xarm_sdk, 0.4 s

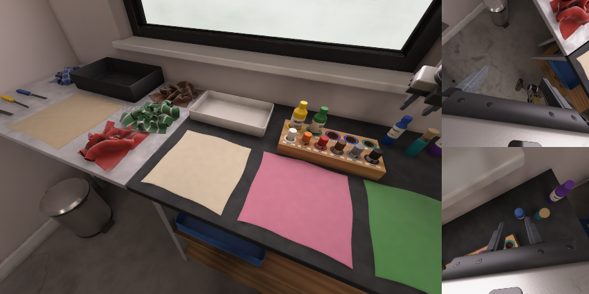R 476 -611 156, 34 -34 -88, -70 -71 0, 39. L 294 441 208, 25 5 -97, 17 -99 0, 110. Base. Head -8 45. Camera 121 -11 436, 70 -10 -71, -14 -99 0
right.set_servo_cartesian([475.7, -610.8, 156.1, 179.8, -28.7, -44.4])
right.set_gripper_position(301)
left.set_servo_cartesian([294.2, 440.8, 207.7, -179.9, -15.0, 9.8])
left.set_gripper_position(850)
base.move(0.0, 0.0, 0.0)
head.move(-7.9, 45.0)

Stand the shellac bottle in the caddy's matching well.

right.set_servo_cartesian([446.9, -696.6, 154.7, 179.4, -30.8, -49.4])
left.set_servo_cartesian([294.1, 440.8, 207.8, -179.9, -15.0, 9.8])
base.move(0.1, 0.0, 0.0)
